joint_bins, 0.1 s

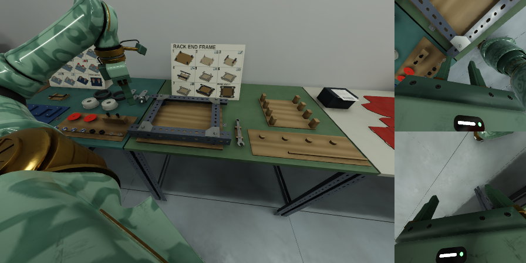R joints 41 121 -22 122 148 -99 47, 341 -457 207, 0 -1 -100, 0 100 -1, 110. L joints 116 103 -75 120 163 -150 -119, 318 494 203, 1 0 -100, -33 -94 0, 40. Torso joints 219. Base. Head 42 46. Camera 179 54 448, 52 47 -72, 67 -74 0

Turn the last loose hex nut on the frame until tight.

129 128 127 128 128 128 128 255 127 128 129 128 127 129 127 92 128 128 128 128 128 128
